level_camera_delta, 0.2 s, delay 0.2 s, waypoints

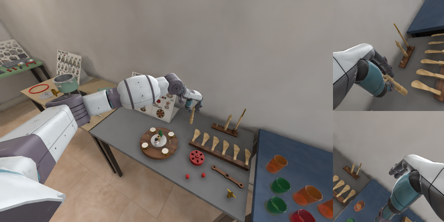R 554 223 296, 0 100 0, 31 0 95, 119, tips 21 -14 152, 30 130 154, 6 130 155. L 162 554 626, 8 99 10, -93 11 -36, 10, tips 22 -42 152, 34 -72 154, 9 -74 154. Base. Head 18 42. Camera 1555, 0 67 74, 100 0 0

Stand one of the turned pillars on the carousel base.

R500500500t500500500 L447493488499504500490t503471489i497514495m499515493 B500500500
